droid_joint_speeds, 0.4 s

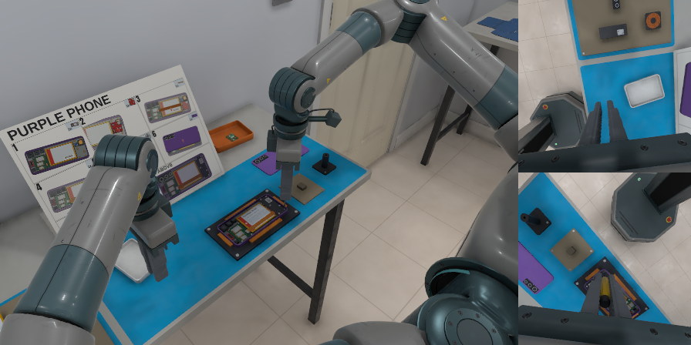R joints 113 11 -103 107 -70 76 50, 495 40 928, 0 0 -100, -64 77 0, 14. L joints 101 64 -87 115 -80 99 -39, 513 372 940, 0 0 -100, 100 -2 0, 13. Torso joints 580. Base. Camera 83 537 1545, 53 -53 -66, -70 -71 0

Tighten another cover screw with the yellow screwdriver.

[0.24, -0.09, -0.29, 0.00, 0.20, -0.28, 2.11, 1.00, 0.00, 0.00, 0.00, 0.00, 0.00, 0.00, 0.00, 0.90, 0.000, 0.000, 0.000, 0.000]
